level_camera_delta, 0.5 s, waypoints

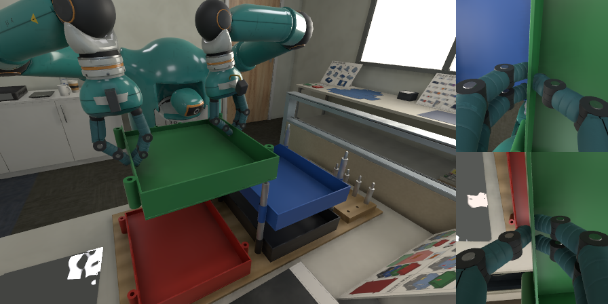R -180 205 367, 6 100 3, 88 -7 46, 0, tips 0 -7 145, 12 7 146, -12 7 147. L 13 204 518, 18 98 8, -87 19 -46, 0, tips 0 7 145, 12 -6 146, -12 -6 146. Base. Camera 516, 1 46 89, 100 -2 0

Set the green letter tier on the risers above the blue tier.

R678496595500500500500t500524485i500481490m500479488 L681498593491500520500t500476485i500520489m500519490 B500500500
